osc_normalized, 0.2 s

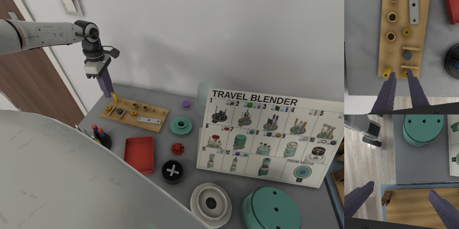R 371 -318 963, 0 0 -100, 98 18 0, 128. L 416 598 870, -1 -1 -100, -86 -52 2, 26. Base. Head 36 49. Camera 133 46 1358, 53 39 -75, 59 -81 0

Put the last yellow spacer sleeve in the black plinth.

[0.000, 0.000, 0.000, 0.000, 0.000, 0.000, -1.00, 0.147, 0.105, -0.034, 0.001, -0.008, 0.002, 0.50, 0.000, 0.000, 0.000, 0.000, 0.000]
